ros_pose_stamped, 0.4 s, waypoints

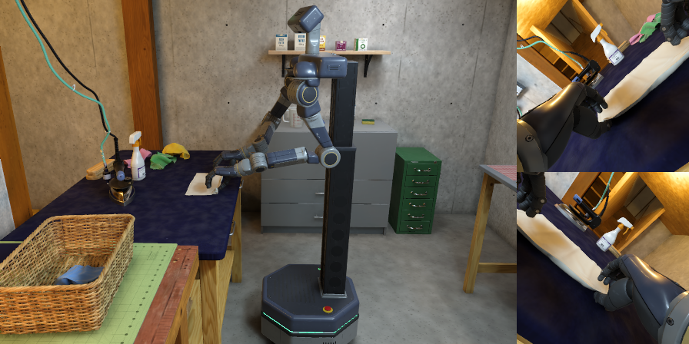R 457 -28 884, 50 0 -87, 85 18 49, 22, tips 15 29 124, 21 66 126, 4 66 125, -13 66 121, -28 67 109. L 456 187 884, 50 0 -87, -86 17 -49, 23, tips 15 -28 124, 21 -67 126, 4 -65 125, -12 -66 122, -28 -67 109. Base. Camera 203 1842 1511, 3 -95 -32, -100 -3 0
right_pose: {position: {x: 0.4566, y: -0.0279, z: 0.8837}, orientation: {x: 0.620, y: 0.741, z: 0.168, w: 0.197}}
right_gripper: {position: 0.0221}
right_thumb: {thumb_x: 0.0147, thumb_y: 0.0287, thumb_z: 0.1241}
right_index: {index_x: 0.0211, index_y: 0.0661, index_z: 0.1257}
right_middle: {middle_x: 0.0040, middle_y: 0.0656, middle_z: 0.1252}
right_ring: {ring_x: -0.0127, ring_y: 0.0659, ring_z: 0.1213}
right_little: {little_x: -0.0279, little_y: 0.0674, little_z: 0.1090}
left_pose: {position: {x: 0.4562, y: 0.1874, z: 0.8840}, orientation: {x: -0.622, y: 0.740, z: -0.165, w: 0.196}}
left_gripper: {position: 0.0229}
left_thumb: {thumb_x: 0.0150, thumb_y: -0.0282, thumb_z: 0.1242}
left_index: {index_x: 0.0211, index_y: -0.0669, index_z: 0.1256}
left_middle: {middle_x: 0.0040, middle_y: -0.0654, middle_z: 0.1255}
left_ring: {ring_x: -0.0122, ring_y: -0.0656, ring_z: 0.1215}
left_little: {little_x: -0.0280, little_y: -0.0669, little_z: 0.1095}
base: {forward: 0.0000, left: 0.0000, turn_left: 0.000}

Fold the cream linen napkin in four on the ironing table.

right_pose: {position: {x: 0.4454, y: -0.0291, z: 0.8854}, orientation: {x: 0.620, y: 0.743, z: 0.162, w: 0.194}}
right_gripper: {position: 0.0238}
right_thumb: {thumb_x: 0.0145, thumb_y: 0.0276, thumb_z: 0.1245}
right_index: {index_x: 0.0214, index_y: 0.0665, index_z: 0.1257}
right_middle: {middle_x: 0.0040, middle_y: 0.0664, middle_z: 0.1251}
right_ring: {ring_x: -0.0127, ring_y: 0.0669, ring_z: 0.1216}
right_little: {little_x: -0.0275, little_y: 0.0684, little_z: 0.1090}
left_pose: {position: {x: 0.4441, y: 0.1884, z: 0.8850}, orientation: {x: -0.623, y: 0.741, z: -0.162, w: 0.192}}
left_gripper: {position: 0.0241}
left_thumb: {thumb_x: 0.0147, thumb_y: -0.0278, thumb_z: 0.1240}
left_index: {index_x: 0.0212, index_y: -0.0662, index_z: 0.1249}
left_middle: {middle_x: 0.0040, middle_y: -0.0666, middle_z: 0.1252}
left_ring: {ring_x: -0.0122, ring_y: -0.0659, ring_z: 0.1215}
left_little: {little_x: -0.0279, little_y: -0.0678, little_z: 0.1094}
base: {forward: -0.0003, left: -0.0003, turn_left: 0.000}
